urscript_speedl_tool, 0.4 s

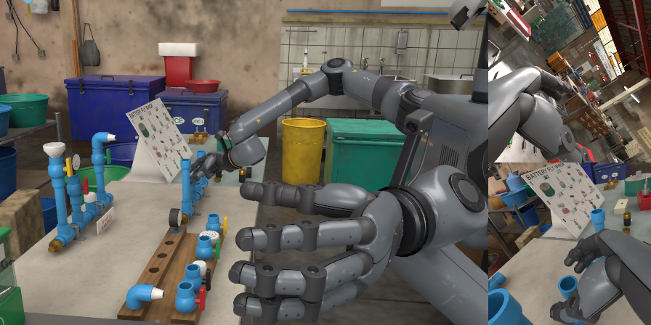R -146 407 1211, -79 62 -7, -9 0 100, 57, tips 16 10 124, 27 83 125, 6 84 125, -13 41 66. L 11 135 301, -100 -7 2, 2 -1 100, 96, tips 17 13 122, 29 -106 123, 6 -107 125, -18 -107 121. Base. Camera 479, 1 29 96, 100 -2 0

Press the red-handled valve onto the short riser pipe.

speedl(in_tool([0.000, -0.022, -0.072, 0.00, 0.00, 0.00]), a=5) # right
rq_move(104) # right
set_thumb([0.000, 0.000, 0.000]) # right
set_index([0.000, 0.000, 0.000]) # right
set_middle([0.000, 0.000, 0.000]) # right
set_ring([0.000, 0.000, 0.000]) # right
speedl(in_tool([0.000, 0.000, 0.000, 0.00, 0.00, 0.00]), a=5) # left
rq_move(0) # left
set_thumb([0.000, 0.000, 0.000]) # left
set_index([0.000, 0.000, 0.000]) # left
set_middle([0.000, 0.000, 0.000]) # left
set_ring([0.000, 0.000, 0.000]) # left
set_base([0.000, 0.000, 0.000])
